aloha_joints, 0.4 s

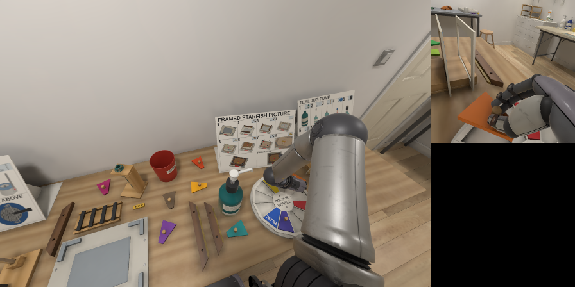R joints 122 37 -7 108 72 62 40, 365 -483 88, 39 -52 -76, -77 -63 3, 8, tips 12 29 104, 20 49 105, 5 51 105, -8 32 50. Torso joints 804. Base. Camera 128 -26 699, 67 -21 -71, -30 -95 0
[2.127, 0.638, -0.131, 1.878, 1.249, 1.084, 0.693, 0.10, 0.012, 0.029, 0.104, 0.020, 0.049, 0.105, 0.005, 0.051, 0.105, -0.008, 0.032, 0.050, 0.804, 0.000, 0.000, 0.000]

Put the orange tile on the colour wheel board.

[2.000, 0.632, -0.071, 1.801, 1.245, 1.082, 0.736, 0.00, 0.013, 0.035, 0.102, 0.019, 0.046, 0.104, 0.005, 0.048, 0.104, -0.008, 0.032, 0.050, 0.804, 0.000, 0.000, 0.000]
